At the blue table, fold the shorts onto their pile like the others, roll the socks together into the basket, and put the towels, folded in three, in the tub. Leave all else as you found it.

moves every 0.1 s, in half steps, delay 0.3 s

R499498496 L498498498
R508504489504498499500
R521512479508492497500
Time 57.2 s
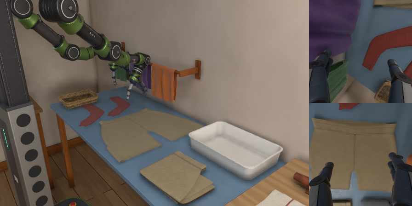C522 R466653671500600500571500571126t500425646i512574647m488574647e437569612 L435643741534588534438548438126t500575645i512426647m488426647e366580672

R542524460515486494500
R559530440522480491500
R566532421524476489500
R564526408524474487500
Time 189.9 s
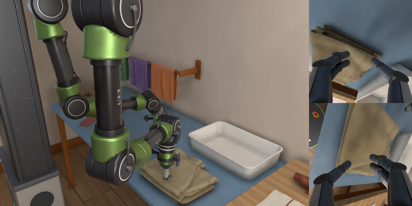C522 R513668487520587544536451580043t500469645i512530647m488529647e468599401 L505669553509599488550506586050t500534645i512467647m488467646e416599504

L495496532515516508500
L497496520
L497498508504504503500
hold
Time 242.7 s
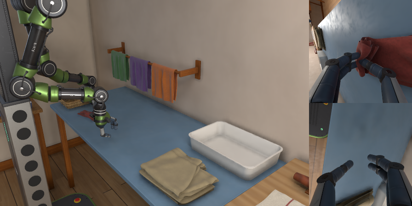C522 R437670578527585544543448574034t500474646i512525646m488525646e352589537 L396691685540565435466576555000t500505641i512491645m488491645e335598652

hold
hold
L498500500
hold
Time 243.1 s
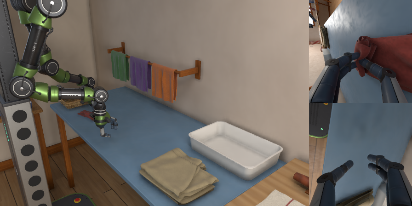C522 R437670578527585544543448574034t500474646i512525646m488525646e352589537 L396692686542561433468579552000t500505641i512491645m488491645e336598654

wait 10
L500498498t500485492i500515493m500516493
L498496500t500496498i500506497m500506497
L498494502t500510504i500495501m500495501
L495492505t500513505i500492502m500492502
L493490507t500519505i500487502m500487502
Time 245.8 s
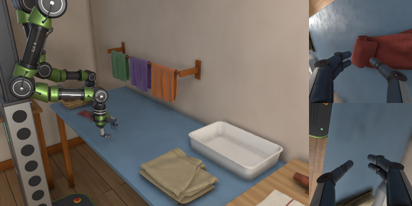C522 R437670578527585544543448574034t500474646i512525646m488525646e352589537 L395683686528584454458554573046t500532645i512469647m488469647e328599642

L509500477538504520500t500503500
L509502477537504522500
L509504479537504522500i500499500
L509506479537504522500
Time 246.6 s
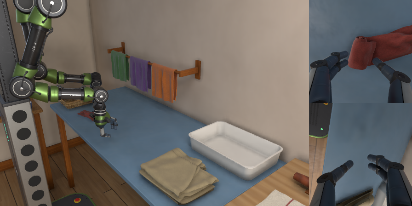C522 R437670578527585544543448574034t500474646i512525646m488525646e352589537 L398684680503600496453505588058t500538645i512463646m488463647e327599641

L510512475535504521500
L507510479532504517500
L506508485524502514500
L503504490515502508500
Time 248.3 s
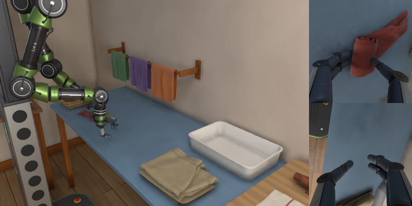C522 R437670578527585544543448574034t500474646i512525646m488525646e352589537 L401693676485589543471455584050t500534646i512468647m488467646e347597640

L495508509t500480494i500514497m500514497
L495506507t500477492i500518495m500518496
L495502507i500515496m500515496
L495502505t500492499i500508499m500508499
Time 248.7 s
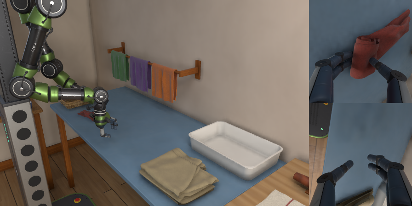C522 R437670577527585544543448574034t500474646i512525646m488525646e352589537 L401694676485589543471455584033t500525644i512475646m488474646e348597641

Lt500499502i500503501m500502501
L497502504t500501502i500501501m500501501
L497502506t500503502i500500501m500499501
Lt500505503i500498501m500498501
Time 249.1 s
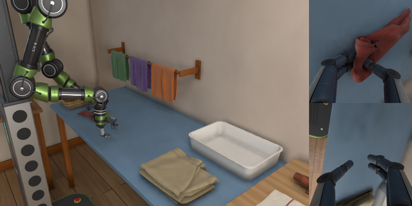C522 R437670578527585544543448574034t500474646i512525646m488525646e352589537 L400695678485589543471455584008t500511640i512486644m488486644e348597641

L497504506t500506503i500496501m500497501
L495504505t500503502i500499501m500500501
L495504505t500497499i500503499m500502500
L495504507t500489496i500508498m500507498
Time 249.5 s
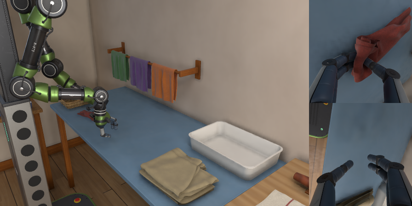C522 R437670578527585544543448574034t500474646i512525646m488525646e352589537 L400695678485589543471455584014t500515644i512485646m488484645e348597641

Lt500485494i500511497m500510497
Lt500489495i500509497
Lt500492497i500506498m500506498
Lt500491497i500507498m500507498
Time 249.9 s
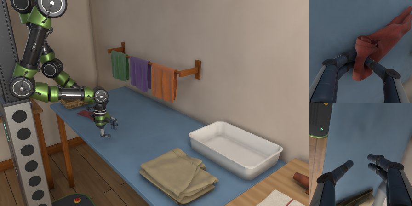C522 R437670577527585544543448574034t500474646i512525646m488525646e352589537 L400695679485589543471455584009t500513643i512487645m488487645e348597641

Lt500483492i500514495m500513495
Lt500478488i500518492m500517493
L498498500t500477487m500518492
Li500518492
Lt500478488
hold
L500498500
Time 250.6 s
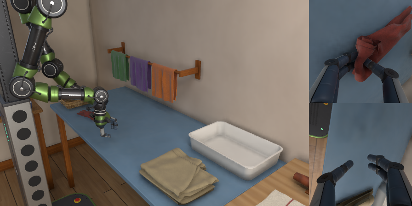C522 R437670578527585544543448574034t500474646i512525646m488525646e352589537 L400695679485589543471455584005t500511643i512490645m488489644e348597641

L500496500
hold
L498498502
hold
hold
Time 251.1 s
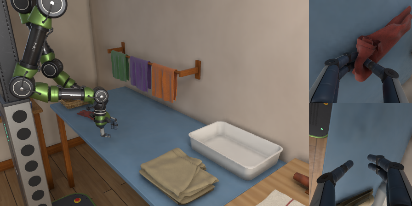C522 R437670578527585544543448574034t500474646i512525646m488525646e352589537 L400695679485589543471455584005t500511643i512490645m488489644e347597641

hold
L496492501492496497500
L495484505485492494500
L491474509473486488500
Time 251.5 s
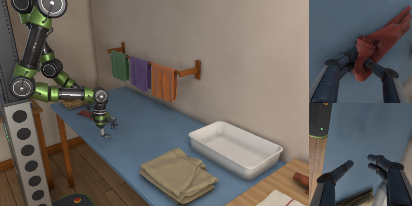C522 R437670578527585544543448574034t500474646i512525646m488525646e352589537 L400695680485589543471455584005t500511643i512490645m488489644e347597641

L488468512468482485500
L486468514464480483500
L486468516462478482500
L486474516462480480500
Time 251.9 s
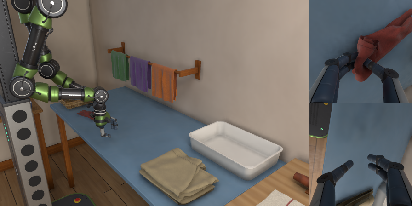C522 R437670578527585544543448574034t500474646i512525646m488525646e352589537 L399691680488595530463468587004t500511643i512490645m488489644e339599642

L485476518465480479500
L481482517465480477500
L481482519467478475500
L479484519467478475500
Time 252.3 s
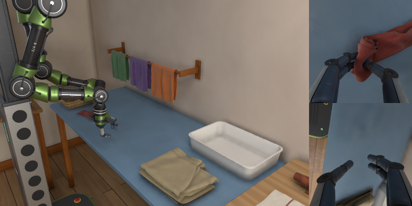C522 R437670578527585544543448574034t500474646i512525646m488525646e352589537 L396687683497600507450493586004t500510642i512489645m488489645e331599642

L479486521467478475500i500519491
L479490521467480475500
L476496523468478473500
L476502523468478471500
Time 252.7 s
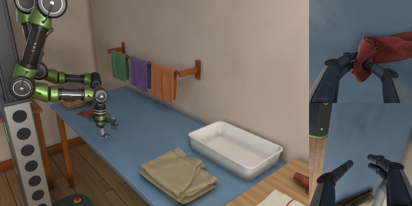C522 R437670578527585544543448574034t500474646i512525646m488525646e352589537 L394684686512598487440518578004t500510642i512489645m488489645e326599641

L476504523470478469500
L474510523472480470500
L473514522472480470500
L473520522472478468500
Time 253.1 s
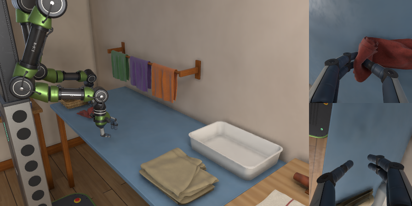C522 R437670578527585544543448574034t500474646i512525646m488525646e352589537 L390684689531590471436543564003t500509642i512489645m488488645e324599639

L474522523474478468500
L476526523478480469500
L479528519480482473500
L482528516483484477500
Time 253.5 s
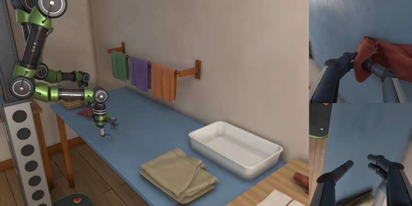C522 R437670578527585544543448574034t500474646i512525646m488525646e352589537 L386687693551577461439564546003t500509641i512489645m488488645e326599639

L486522510488488482500
L491514505
Lm500519491
L498500500t500481490
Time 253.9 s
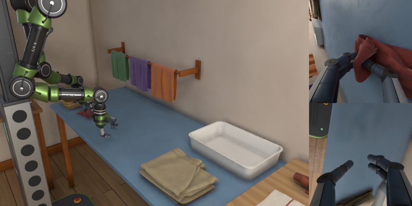C522 R437670578527585544543448574034t500474646i512525646m488525646e352589537 L383691696566563459446577533003t500508641i512489645m488488645e328599644

hold
L498500500498500500500
L500500500
hold
hold
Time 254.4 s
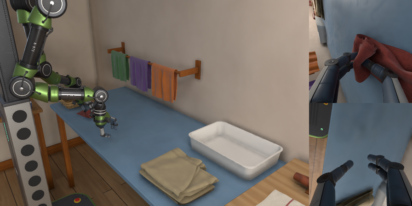C522 R437670578527585544543448574034t500474646i512525646m488525646e352589537 L383692697567562460447578532003t500508641i512489645m488488645e328599644

hold
hold
L500498498
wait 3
L500496498t500483492i500517492m500517493
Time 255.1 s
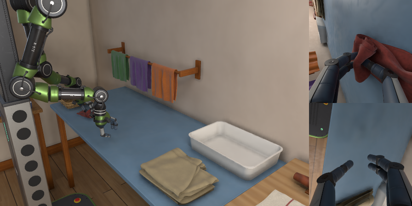C522 R437670578527585544543448574034t500474646i512525646m488525646e352589537 L383692697567562459447579532003t500508641i512489645m488488645e329599645

L498494498t500494498i500507497m500507497
L498494500t500508503i500495500m500496500
L494494501t500511504i500492501m500493501
L491492505t500516504i500488501m500489501
L489490506i500491501m500492501
L487488508t500510501i500492500m500492500
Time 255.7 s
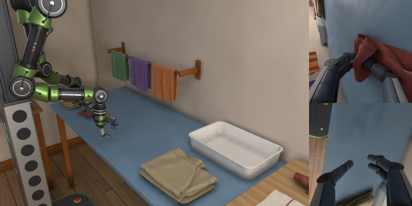C522 R437670578527585544543448574034t500474646i512525646m488525646e352589537 L383691696567562459447579532009t500512643i512486646m488486646e328599644

L487486506502500502500t500503500i500497500m500497500
L494478501508502511500t500504500i500495500m500495500
L501470496517504523500
L508468489524508532500t500505500i500494500m500494500
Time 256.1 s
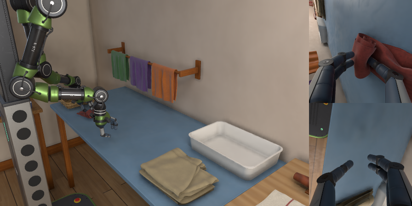C522 R437670578527585544543448574034t500474646i512525646m488525646e352589537 L381689698567562459447579531034t500526646i512476647m488476647e328599644

L512468488527508534500t500503500i500497500m500497500
L514474486527508534500t500506500i500494500m500494500
L514480488527508534500t500503500i500497500m500497500
L514488488527508534500t500506500i500494500m500494500
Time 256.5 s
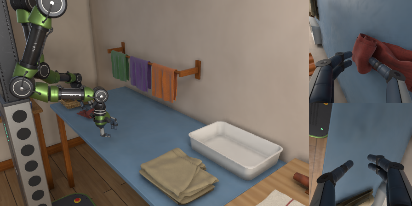C522 R437670578527585544543448574034t500474646i512525646m488525646e352589537 L381685697557574464438567540042t500530646i512471647m488471647e325599637

L514494486527508534500t500503500i500497500m500497500
L516498484528508532500t500506500i500494500m500494500
L517500482526506532500
L516502484525506534500m500496500
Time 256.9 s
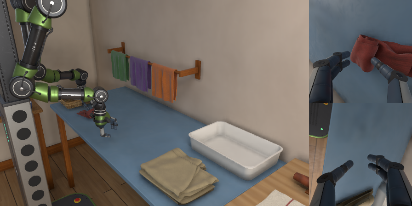C522 R437670578527585544543448574034t500474646i512525646m488525646e352589537 L383682696538589476428545553052t500535646i512466647m488466647e322599636

L516504486525506534500
L516506486527508534500
L514508484527508534500
L514508484527508534500
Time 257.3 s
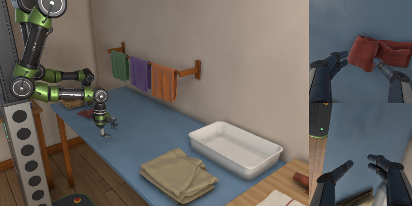C522 R437670578527585544543448574034t500474646i512525646m488525646e352589537 L385683693518598490424521561061t500540646i512462647m488462647e323599639

L514510484525508534500
L516510484525508534500
L516512484525508534500
L514510486522506529500
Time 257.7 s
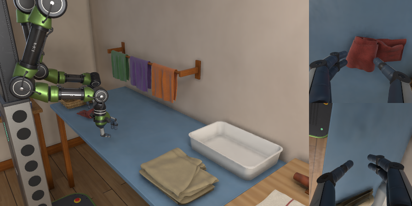C522 R437670578527585544543448574034t500474646i512525646m488525646e352589537 L387684691498600506425494566061t500540646i512462647m488461647e330599643

L510508489517504523500
L505504493510502514500
L501502496
hold
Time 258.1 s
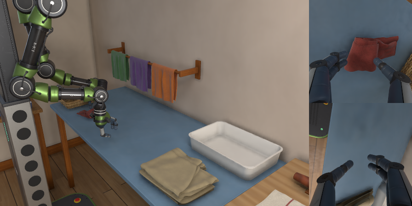C522 R437670578527585544543448574034t500474646i512525646m488525646e352589537 L390686689479596521432471567062t500540646i512462647m488461647e341598645

hold
hold
hold
L499512496504504503500t500499500i500501500m500501500
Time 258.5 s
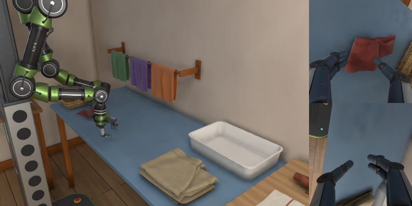C522 R437670578527585544543448574034t500474646i512525646m488525646e352589537 L390686689475594524433465566062t500540646i512462647m488461647e343598645

L497526493509506507500
L497538493509506509500
L499538496507504507500t500497500i500502500m500503500
L498526500t500495499i500504500m500504500
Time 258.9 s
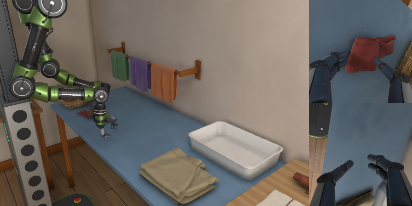C522 R437670578527585544543448574034t500474646i512525646m488525646e352589537 L390688688474593526435463567061t500540646i512462647m488462647e344598645

L496514501t500497500m500503500
L493508503t500494499i500504500m500504500
L491508505t500488498i500508499m500508499
L489508506t500481495i500513498m500514498
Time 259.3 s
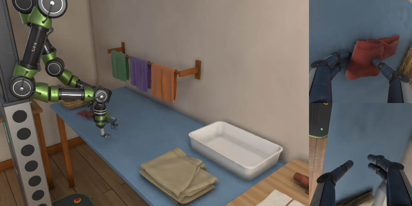C522 R437670577527585544543448574034t500474646i512525646m488525646e352589537 L390693688472591530438459567053t500536646i512466646m488466646e350596646

L491506507t500478494i500516497m500516497
L493502505t500485496
L495500503t500493499i500507499m500507499
L495502503t500502502i500500501m500500501
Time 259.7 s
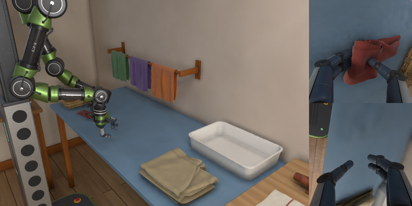C522 R437670578527585544543448574034t500474646i512525646m488525646e352589537 L389694689472591529438459567025t500520642i512477645m488478645e350596646

L495502503t500507503i500495502m500495502
L495502503t500511504i500493503m500492503
L493502503t500508503i500495502m500495502
L493504505t500506502i500498501
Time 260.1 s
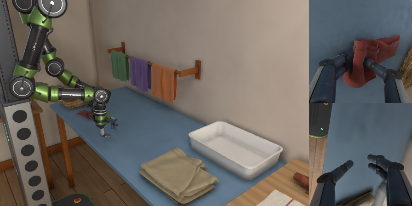C522 R437670578527585544543448574034t500474646i512525646m488525646e352589537 L389694689472591530438459567018t500517642i512481645m488481644e350596647

Lt500500501i500501501m500501501
L493506505t500493498i500504499m500504499
L491506505t500484494i500511497m500510497
L491506505t500475489i500518494m500518494
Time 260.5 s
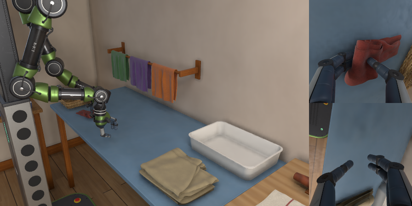C522 R437670577527585544543448574034t500474646i512525646m488525646e352589537 L388694690472591530437459567029t500525645i512478646m488478646e349596647

L493504505t500476488i500519493m500519493
L495504503t500480491i500515494m500516494
L495504503t500483493i500513495m500513496
L496504501t500485494i500512496m500511496
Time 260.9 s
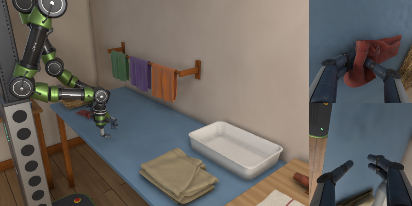C522 R437670578527585544543448574034t500474646i512525646m488525646e352589537 L387695691472591530438459566006t500512641i512488643m488488643e349596647

Lt500487495i500511497m500510497
Lt500484493i500514495m500513495
Lt500481491i500516494m500515494
L496502501t500480490i500516493m500516493
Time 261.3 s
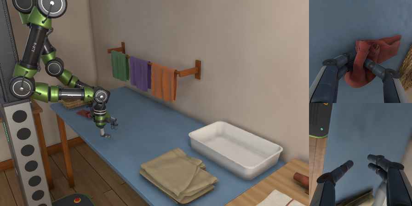C522 R437670577527585544543448574034t500474646i512525646m488525646e352589537 L387695691472591530438459566006t500511641i512488644m488488644e349596647

hold
Li500517493
L496502499
hold
L496500499
Lt500480490
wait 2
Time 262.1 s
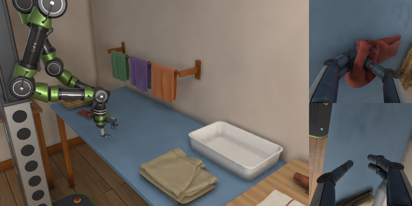C522 R437670578527585544543448574034t500474646i512525646m488525646e352589537 L387695691472591530438459566005t500511641i512489644m488489644e349597647

L493494503493498493500
L491486505488496486500
L487478508479492479500m500516493
L484470510474492472500
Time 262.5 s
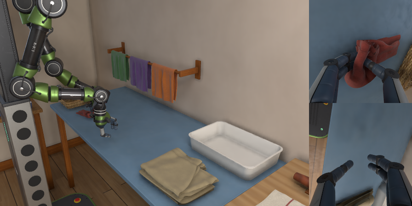C522 R437670578527585544543448574034t500474646i512525646m488525646e352589537 L387694691472592529437460567005t500511642i512489644m488489644e348597647

L482468510470490469500
L480470511468490467500m500517493
L480474511470488467500
L478478513471490465500i500518492
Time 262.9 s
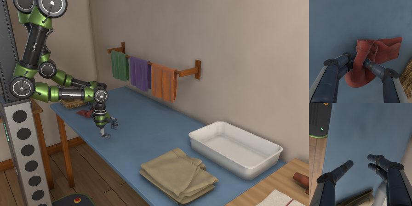C522 R437670578527585544543448574034t500474646i512525646m488525646e352589537 L385690693485598514429480568005t500510641i512488645m488488644e335599644

L478482513473488464500t500480490
L476484515473490464500
L474488514475488464500m500518492
L473490516473490466500i500519491
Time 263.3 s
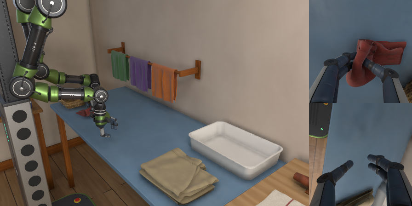C522 R437670578527585544543448574034t500474646i512525646m488525646e351589537 L382686694505600495424507564005t500510641i512488645m488488645e326599640

L471496516473488464500
L473500518475488464500
L471506516477488462500
L471510516477490464500m500519491
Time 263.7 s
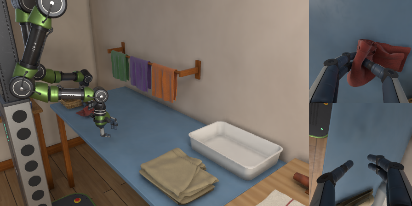C522 R437670578527585544543448574034t500474646i512525646m488525646e352589537 L378684697527594480424534556004t500509641i512488645m488488645e323599636

L469514516477490462500
L469516518477490462500
L471520516479488465500
L474524514480490469500i500520491
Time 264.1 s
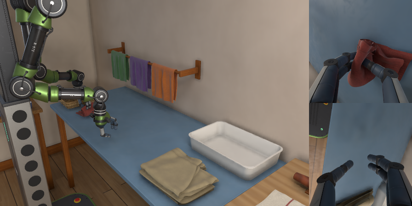C522 R437670578527585544543448574034t500474646i512525646m488525646e352589537 L374686699549582470431557544004t500508641i512487646m488487645e325599636

L478522511484492473500
L483518508489494480500
L491510505
L496504501497498495500t500481490
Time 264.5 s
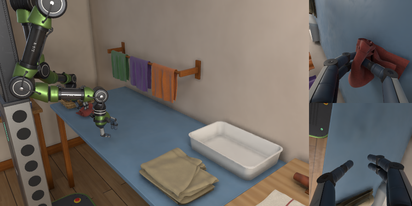C522 R437670578527585544543448574034t500474646i512525646m488525646e352589537 L370689702566566464442575532004t500508641i512487646m488487645e327599642

Lm500520491
hold
L500500498
hold
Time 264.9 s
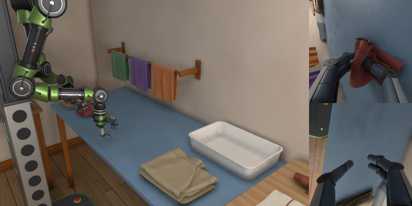C522 R437670578527585544543448574034t500474646i512525646m488525646e352589537 L369690703570561463446579528004t500508641i512487646m488487645e328599645

hold
hold
hold
Li500521490
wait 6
L498498498
L498496500t500487494i500516493m500516493
L496494499t500499500i500505497m500504498
L496492501t500510504i500496500m500496501
L493492503t500516504i500490501m500490501
L491492505t500513504i500492501m500493501
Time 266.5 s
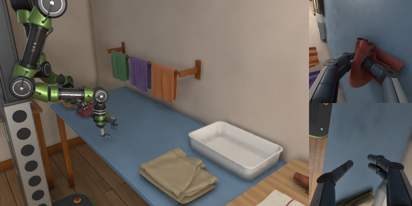C522 R437670578527585544543448574034t500474646i512525646m488525646e352589537 L368690703570562463445579528004t500508641i512487646m488487646e328599644

L489490506t500515501i500489500m500488500
L487486504502500502500t500505500i500496500m500496500
L494478501508502511500t500506500i500493500m500493500
L503472494515504524500
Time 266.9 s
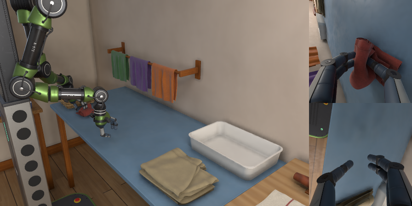C522 R437670578527585544543448574034t500474646i512525646m488525646e352589537 L367689703570562463445579528026t500522646i512479647m488479647e328599644

L511468492521504533500t500505500i500493500m500494500
L514468490523504538500t500503500i500496500m500496500
L514474488523504538500t500506500i500494500m500494500
L516480488523504536500t500503500i500497500m500496500
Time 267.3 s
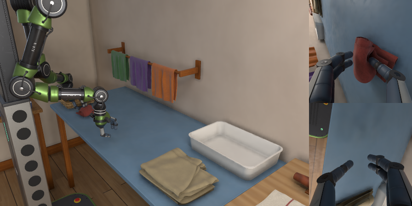C522 R437670578527585544543448574034t500474646i512525646m488525646e352589537 L366686704563569466439572533040t500529646i512472647m488472647e327599638

L516488488523504536500t500506500i500494500m500494500
L516494488523504536500t500503500i500496500m500497500
L518496488523504536500t500505500i500494500m500495500
L518500488523506536500t500504500i500496500m500496500
